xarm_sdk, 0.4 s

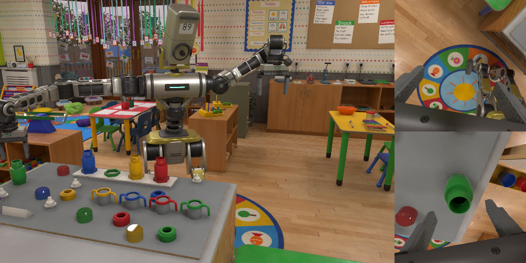R 260 -696 130, -17 -1 -98, 4 -100 0, 78. L 337 386 370, 0 0 -100, 0 -100 0, 110. Base. Camera 1593 -222 571, -94 20 -27, 21 98 0
right.set_servo_cartesian([259.8, -696.0, 129.9, 179.9, 9.9, 2.2])
right.set_gripper_position(602)
left.set_servo_cartesian([337.2, 386.1, 370.3, 180.0, 0.0, 0.0])
left.set_gripper_position(850)
base.move(0.0, 0.0, 0.0)

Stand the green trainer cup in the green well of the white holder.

right.set_servo_cartesian([259.5, -696.0, 107.6, 179.7, 9.9, 2.2])
left.set_servo_cartesian([337.4, 385.8, 370.3, 180.0, 0.0, 0.0])
